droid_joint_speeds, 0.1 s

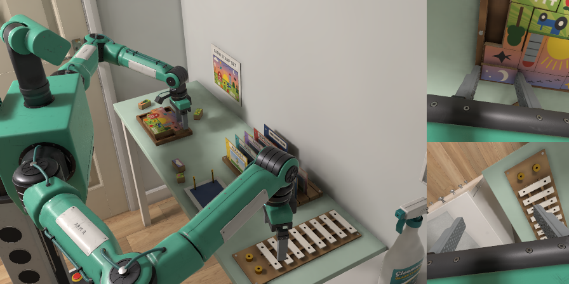R joints 90 60 -78 94 -89 102 -146, 601 -399 221, 0 0 -100, 0 100 0, 110. L joints 75 83 -89 119 81 -78 55, 444 446 45, 1 1 -100, -31 95 0, 54. Torso joints 567. Base. Camera 393 -1112 1004, 9 82 -57, 99 -15 -6

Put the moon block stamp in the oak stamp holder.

[0.00, 0.00, 0.00, 0.00, 0.00, 0.00, 0.00, 0.00, 0.00, -0.01, 0.00, 0.00, 0.00, 0.00, 0.00, 0.42, 0.000, 0.000, 0.000, 0.00]
